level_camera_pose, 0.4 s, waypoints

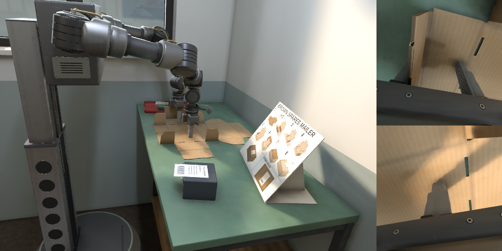R 44 542 1179, 1 100 0, 25 -1 -97, 0. L -29 542 1394, 2 100 -6, 25 -6 -97, 61. Base. Camera 1407, 2 38 92, 100 -6 0
R511635545501600500525499403000 L493636599502600494525494403061 B500500500

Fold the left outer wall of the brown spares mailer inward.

R510638545500600500525500403000 L494631597502600494525494403060
